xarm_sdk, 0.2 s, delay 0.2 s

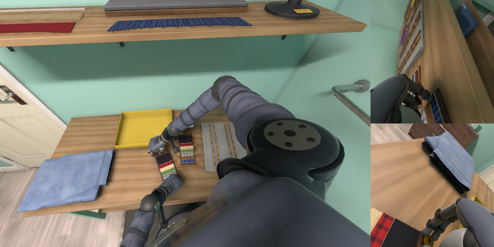R 485 -178 47, 7 3 -100, 42 90 5, 11, tips 15 33 124, 24 59 125, 7 61 125, -10 43 56, -22 41 51. L 309 -142 18, 47 -18 -86, 28 96 -5, 43, tips 9 -8 126, 14 -87 128, 7 -45 63, -10 -43 56, -22 -42 51. Base. Head -42 52. Camera 105 -50 795, 46 -41 -79, -67 -74 0
right.set_servo_cartesian([485.2, -177.6, 46.6, 177.0, 2.8, 154.7])
right.set_gripper_position(101)
right.move_thumb(14.8, 33.4, 124.0)
right.move_index(23.9, 58.9, 125.1)
right.move_middle(6.5, 60.7, 125.1)
right.move_ring(-10.0, 43.1, 55.7)
right.move_little(-21.8, 41.4, 51.0)
left.set_servo_cartesian([308.6, -142.1, 17.6, -176.7, 30.4, 165.4])
left.set_gripper_position(379)
left.move_thumb(9.5, -8.2, 125.9)
left.move_index(14.2, -87.3, 127.6)
left.move_middle(6.5, -44.8, 62.9)
left.move_ring(-10.3, -43.5, 55.8)
left.move_little(-21.9, -41.6, 50.6)
base.move(0.0, 0.0, 0.0)
head.move(-42.1, 51.9)

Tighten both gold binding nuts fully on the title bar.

right.set_servo_cartesian([486.7, -177.9, 45.5, 177.0, 2.8, 168.1])
right.set_gripper_position(0)
right.move_thumb(14.1, 46.8, 119.9)
right.move_index(21.7, 51.2, 122.1)
right.move_middle(6.5, 54.6, 122.9)
right.move_ring(-10.1, 43.4, 55.5)
right.move_little(-21.4, 41.3, 51.0)
left.set_servo_cartesian([308.3, -139.9, 11.6, -177.7, 29.9, 165.2])
left.set_gripper_position(249)
left.move_thumb(15.2, -23.9, 125.8)
left.move_index(16.2, -70.1, 127.6)
left.move_middle(6.5, -44.8, 62.8)
left.move_ring(-10.7, -42.8, 56.4)
left.move_little(-21.7, -41.5, 50.6)
base.move(0.1, -0.1, 0.0)
